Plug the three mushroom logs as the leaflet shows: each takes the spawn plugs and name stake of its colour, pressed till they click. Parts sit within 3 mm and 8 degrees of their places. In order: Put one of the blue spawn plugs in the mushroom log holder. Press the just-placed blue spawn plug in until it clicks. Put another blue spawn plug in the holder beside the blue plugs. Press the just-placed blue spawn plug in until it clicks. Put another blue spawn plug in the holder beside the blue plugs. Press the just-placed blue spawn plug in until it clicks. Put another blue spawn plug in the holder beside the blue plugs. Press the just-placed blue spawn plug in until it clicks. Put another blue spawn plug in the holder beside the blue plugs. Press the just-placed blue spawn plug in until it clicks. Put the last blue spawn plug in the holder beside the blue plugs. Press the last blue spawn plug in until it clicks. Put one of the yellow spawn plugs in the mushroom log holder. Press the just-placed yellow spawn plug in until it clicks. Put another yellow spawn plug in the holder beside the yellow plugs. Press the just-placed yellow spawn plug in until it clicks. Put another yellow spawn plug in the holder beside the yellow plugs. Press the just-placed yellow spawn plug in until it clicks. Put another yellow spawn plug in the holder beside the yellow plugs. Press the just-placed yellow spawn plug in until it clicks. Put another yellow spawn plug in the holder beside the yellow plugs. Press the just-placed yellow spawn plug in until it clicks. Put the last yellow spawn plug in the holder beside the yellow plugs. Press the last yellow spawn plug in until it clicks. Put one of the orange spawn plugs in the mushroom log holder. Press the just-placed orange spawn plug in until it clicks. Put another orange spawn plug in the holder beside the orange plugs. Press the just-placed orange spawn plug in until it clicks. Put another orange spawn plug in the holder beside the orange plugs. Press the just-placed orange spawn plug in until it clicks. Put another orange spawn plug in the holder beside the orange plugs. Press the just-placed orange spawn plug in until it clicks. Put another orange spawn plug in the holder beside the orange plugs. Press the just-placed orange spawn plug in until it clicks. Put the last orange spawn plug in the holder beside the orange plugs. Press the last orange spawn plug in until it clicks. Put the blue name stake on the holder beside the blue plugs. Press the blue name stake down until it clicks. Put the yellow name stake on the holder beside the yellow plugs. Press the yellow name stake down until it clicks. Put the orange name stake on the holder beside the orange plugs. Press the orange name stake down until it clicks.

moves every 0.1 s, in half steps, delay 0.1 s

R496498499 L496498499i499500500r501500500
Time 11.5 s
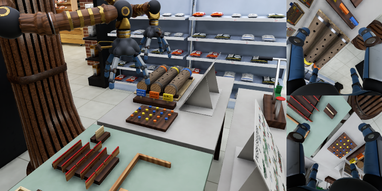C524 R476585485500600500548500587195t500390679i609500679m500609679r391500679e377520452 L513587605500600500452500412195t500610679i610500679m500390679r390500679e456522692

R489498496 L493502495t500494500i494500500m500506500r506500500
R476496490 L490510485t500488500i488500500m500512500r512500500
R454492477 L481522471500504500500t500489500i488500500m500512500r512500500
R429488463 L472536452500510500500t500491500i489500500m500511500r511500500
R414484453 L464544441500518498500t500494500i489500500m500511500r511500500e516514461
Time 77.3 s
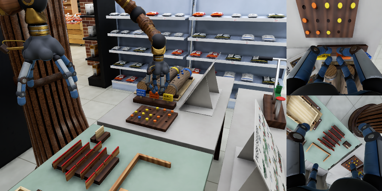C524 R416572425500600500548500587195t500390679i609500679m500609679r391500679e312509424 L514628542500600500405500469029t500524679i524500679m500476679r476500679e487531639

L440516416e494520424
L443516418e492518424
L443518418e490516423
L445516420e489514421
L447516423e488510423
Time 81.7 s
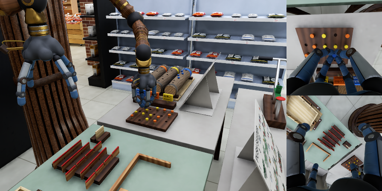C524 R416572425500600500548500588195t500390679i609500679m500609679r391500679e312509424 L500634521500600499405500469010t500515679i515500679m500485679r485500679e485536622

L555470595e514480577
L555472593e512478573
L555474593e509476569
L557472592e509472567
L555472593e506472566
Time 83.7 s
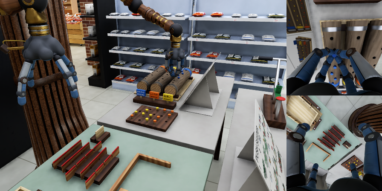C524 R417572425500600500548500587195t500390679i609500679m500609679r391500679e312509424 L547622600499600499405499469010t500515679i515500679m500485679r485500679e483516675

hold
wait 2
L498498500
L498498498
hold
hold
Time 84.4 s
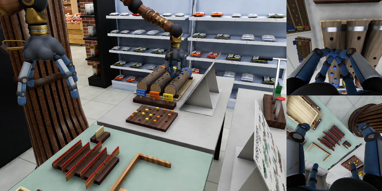C524 R416572425500600500548500588195t500390679i609500679m500609679r391500679e312509424 L547622599500600500405500469010t500515679i515500679m500485679r485500679e483517674

hold
L498508500
L498518500
L496520501
L498516502t500492496m499512494
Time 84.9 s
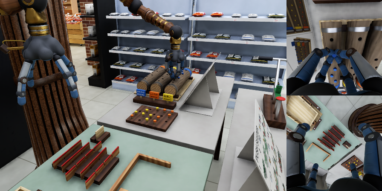C524 R416572425500600500548500587195t500390679i609500679m500609679r391500679e312509424 L547625599500600500405500469010t500515679i515500679m500485679r485500679e482518673

L498512502
L498510500
L498508500
hold
hold
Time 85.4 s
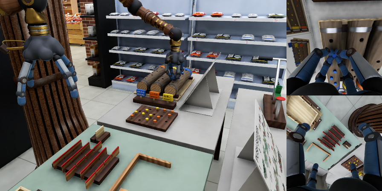C524 R416572425500600500548500587195t500390679i609500679m500609679r391500679e312509424 L547627600500600500405500469010t500515679i514500678m500485679r485500679e482519672

hold
L498498500t500494497i492500495m500509495r510500495
L498496500t500498499i497500498m500503498r503500498
L498492500t500501500i501500500m500499500r499500500e508492499
L498486500t500501500i501500500m500499500r499500500
L500480500t500502500i502500500m500499500r498500500
L500478502t500497499i497500499m500504498r504500498
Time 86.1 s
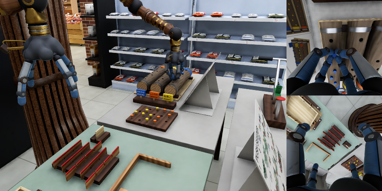C524 R417572425500600500548500587195t500390679i609500679m500609679r391500679e312509424 L547626599500600500405500469013t500516679i516500679m500483680r483500679e482518673

L498482502t500493497i492500496m500510495r509500496
L498488500t500490495i487500493m500514492r514500493
Lt500497501i498500501m500503501r502500501
Lt500498501i499500502r501500502
L498502502t500497501m500502502r502500502
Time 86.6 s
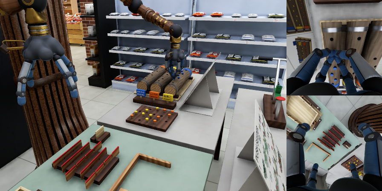C524 R416572425500600500548500587195t500390679i609500679m500609679r391500679e312509424 L547622599500600500405500469003t500511678i512500677m500489677r488500677e483517674

Lt500494500i495500500m500505500r505500500
L496502503t500494499i494500499m500507499r506500499
L496504501i493500499r507500498
L498508500t500493496i493501496m500509496r509500496
L498512500t500492496i492500495m500510495r510500495
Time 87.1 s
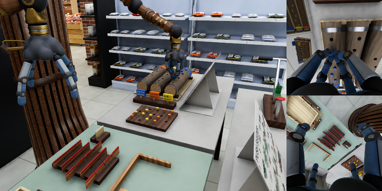C524 R416572425500600500548500587195t500390679i609500679m500609679r391500679e312509424 L547624599500600500405500469002t500510681i512500681m500489681r488500681e482518674

L498514502t500491495i490500494m500512493r512500494
L498518500t500486492i482500490m500519489r519500489
L498522500t500484491i479500488m500522487r522500487
L498524500t500487493i484500491m500517490r517500490
Li483500490m500518489r518500489
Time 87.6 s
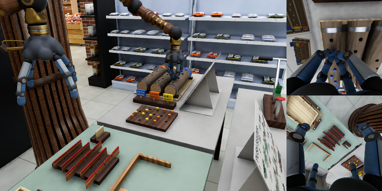C524 R416572425500600500548500587195t500390679i609500679m500609679r391500679e312509424 L547626600500600500405500469000t500509680i511500680m500490681r489500681e482519673

L498516500t500486492i482500489m500519488r519500488
Lt500485492i481500489m500520488r520500488
Lt500484491i480500488m500521487r521500487
L498514500i479500487m500522486r522500486
L498502500
L498486498m500522487r522500487e507490503
L494468491t500492494i487501491m500514491r514501491e509484507
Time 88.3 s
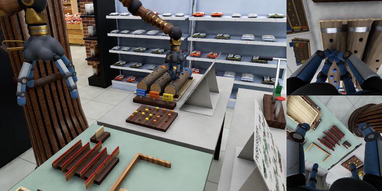C524 R417572425500600500548500588195t500390679i609500679m500609679r391500679e313509424 L547625599500600500405500469000t500509680i511499680m500490680r489499680e482518673

L486454478t500505497i502501496m500498496r498501496e511484502
L472460450t500512498i512501499m500487499r488501499e514496486
L462476425t500514500i513500500m500486500r487500500e517508467
L455494410t500511501e518518451
L455504406e517522443
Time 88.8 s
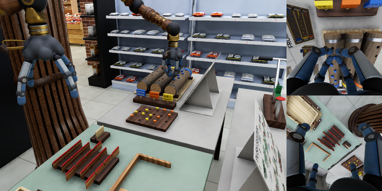C524 R416572425500600500548500587195t500390679i609500679m500609679r391500679e312509424 L541618586500600500405500469023t500521679i521500678m500479679r479500679e485517671

L456512412m500498500r498500500e515522441
L461514421e511522444
L464514429e510520446
L465512433e510518446
L460514425e506522438
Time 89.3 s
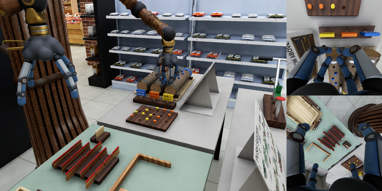C524 R416572425500600500548500588195t500390679i609500679m500609679r391500679e312509424 L531621563500600500405500469029t500524679i524500679m500476679r476500679e488523657

L456520414e507524428
L455524410e506522420
L456528412e501522419
L459532417e498522421
L462538429e494520426
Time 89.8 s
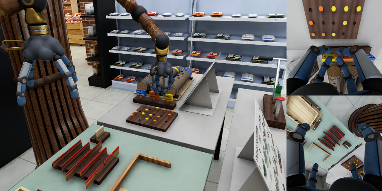C524 R416572425500600500548500587195t500390679i609500679m500609679r391500679e312509424 L519628539499600500405499469029t500524679i524500679m500476679r476500679e490528638

L474540449
L483540470
L492532489
L496522499
L501510504
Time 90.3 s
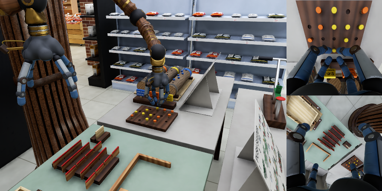C524 R416572425500600500548500588195t500390679i609500679m500609679r391500679e312509424 L515639529500600500405500469029t500524679i524500679m500476679r476500679e487533624

hold
hold
hold
L501510504t500498499i497500499m500503499r503500499
L501522504t500495498i493500497m500508497r508500497
L501528504t500499500i498500499m500502499r502500499
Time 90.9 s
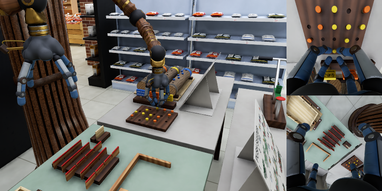C524 R416572425500600500548500587195t500390679i609500679m500609679r391500679e312509424 L515640529500600500405500469028t500524679i524500679m500476679r476500679e487534624

L498528502t500497499i495500498m500505498r505500498e499502484
L498520502t500498502i498500502m500502502r501500502
L498510502t500497501i498500502
Lt500497501i498500502m500502502r502500502
Lt500495500i495500500m500505500r505500500
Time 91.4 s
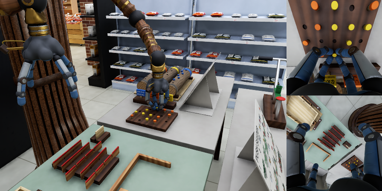C524 R416572425500600500548500588195t500390679i609500679m500609679r391500679e312509424 L515646529500600500405500469018t500519679i519500679m500482679r481500679e486535621

L500498502t500495500i494500500m500506500r506500500
Lt500495500i494500500m500506500r506500500
Lt500498499i496500498m500504498r504500498
Lt500495496i492500494m500509494r508500494
L498494502t500492494i488500491m500513491r513500491
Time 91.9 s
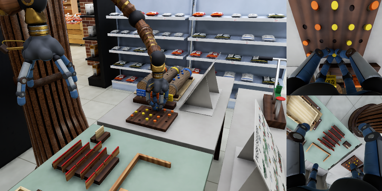C524 R416572425500600500548500587195t500390679i609500679m500609679r391500679e312509424 L515646529500600500405500469011t500516680i515500680m500485681r484500680e486535621

L498478502t500491495
L501462506t500492496i488500494
L502454510i489500494
L506452527
L515450554e514482552
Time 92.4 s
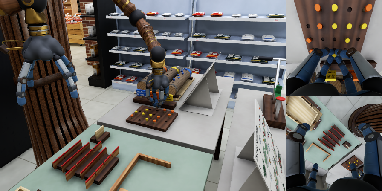C524 R416572425500600500548500588195t500390679i609500679m500609679r391500679e312509424 L515639530500600500405500469010t500515679i515500679m500486679r485500679e487534625

L522448577e513476571
L525450591e507476580
L525454597e501476583
L528456599e496474580
L528458601e494472578
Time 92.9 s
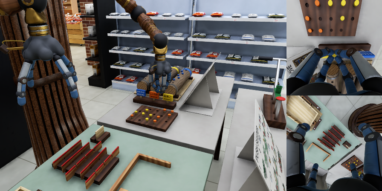C524 R416572425500600500548500588195t500390679i609500679m500609679r391500679e312509424 L520626550501600499405500469010t500515679i515500679m500486679r485500679e488528646

L528462601e494470576
L526464601e491468574
L528464601e487466571
L528468603e484466567
L526470603e482466566
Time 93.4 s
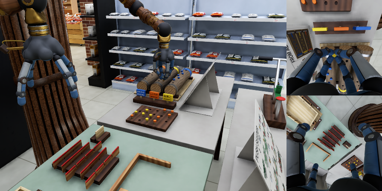C524 R416572425500600500548500587195t500390679i609500679m500609679r391500679e312509424 L529615579501600499405500469010t500515679i515500679m500486679r485500679e482518673

L527476605e480466564
L527482605e477468558
L527490607e474472553
L527498607e473476547
L525506605e472480543
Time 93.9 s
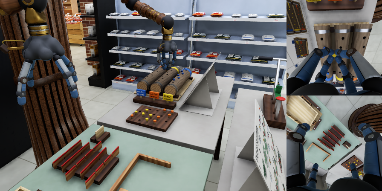C524 R416572425500600500548500587195t500390679i609500679m500609679r391500679e312509424 L535610605500600499405500469010t500515679i515500679m500486679r485500679e476511687

L525512605e473482537
L527516605502500500500e476484530
L527516605e478486526
L526518603e479488523
L524520603e483490519
